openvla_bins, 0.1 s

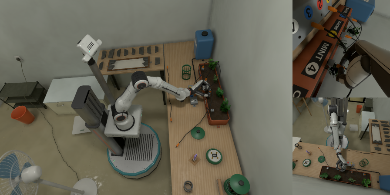R 548 -45 1477, 95 32 1, 27 -82 50, 0, tips 23 53 154, 26 78 157, 9 64 89, -14 61 79, -31 59 72. Base. Camera 1402, -14 -56 -81

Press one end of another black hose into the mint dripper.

127 128 129 128 128 128 0 128 128 128 128 128 128 128 128 128 128 128 128 128 128 128 128 128 128
